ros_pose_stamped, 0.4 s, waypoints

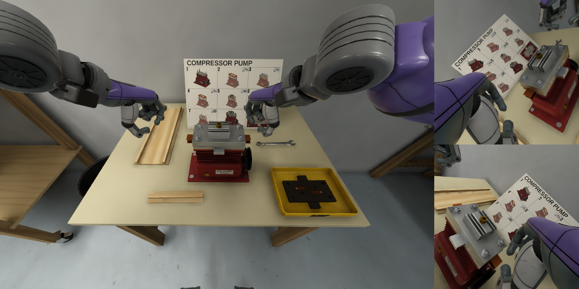R 464 -102 225, 0 0 -100, 91 41 0, 9, tips 17 30 106, 18 64 108, 7 43 74, -10 40 65. L 454 162 232, 1 0 -100, -87 48 -1, 9, tips 18 -30 107, 18 -64 108, 7 -44 74, -10 -40 66. Base. Head 0 48. Camera 181 0 476, 67 0 -74, 0 -100 0
right_pose: {position: {x: 0.4638, y: -0.1020, z: 0.2245}, orientation: {x: -0.543, y: -0.840, z: 0.001, w: 0.001}}
right_gripper: {position: 0.0086}
right_thumb: {thumb_x: 0.0175, thumb_y: 0.0301, thumb_z: 0.1064}
right_index: {index_x: 0.0179, index_y: 0.0642, index_z: 0.1078}
right_middle: {middle_x: 0.0065, middle_y: 0.0432, middle_z: 0.0740}
right_ring: {ring_x: -0.0099, ring_y: 0.0400, ring_z: 0.0655}
left_pose: {position: {x: 0.4541, y: 0.1615, z: 0.2324}, orientation: {x: -0.508, y: 0.861, z: -0.003, w: 0.002}}
left_gripper: {position: 0.0091}
left_thumb: {thumb_x: 0.0179, thumb_y: -0.0296, thumb_z: 0.1069}
left_index: {index_x: 0.0176, index_y: -0.0638, index_z: 0.1081}
left_middle: {middle_x: 0.0066, middle_y: -0.0436, middle_z: 0.0737}
left_ring: {ring_x: -0.0097, ring_y: -0.0400, ring_z: 0.0662}
base: {forward: 0.0000, left: 0.0000, turn_left: 0.000}
head: {pan: -0.001, tilt: 0.837}

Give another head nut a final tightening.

right_pose: {position: {x: 0.4692, y: -0.0667, z: 0.1908}, orientation: {x: -0.561, y: -0.828, z: 0.001, w: 0.001}}
right_thumb: {thumb_x: 0.0167, thumb_y: 0.0294, thumb_z: 0.1061}
right_index: {index_x: 0.0174, index_y: 0.0647, index_z: 0.1080}
right_middle: {middle_x: 0.0065, middle_y: 0.0440, middle_z: 0.0735}
right_ring: {ring_x: -0.0099, ring_y: 0.0400, ring_z: 0.0656}
left_pose: {position: {x: 0.4534, y: 0.1651, z: 0.2323}, orientation: {x: -0.499, y: 0.867, z: -0.002, w: 0.002}}
left_gripper: {position: 0.0093}
left_thumb: {thumb_x: 0.0184, thumb_y: -0.0293, thumb_z: 0.1068}
left_index: {index_x: 0.0175, index_y: -0.0636, index_z: 0.1080}
left_middle: {middle_x: 0.0066, middle_y: -0.0437, middle_z: 0.0738}
left_ring: {ring_x: -0.0096, ring_y: -0.0400, ring_z: 0.0663}
base: {forward: 0.0001, left: -0.0001, turn_left: 0.000}
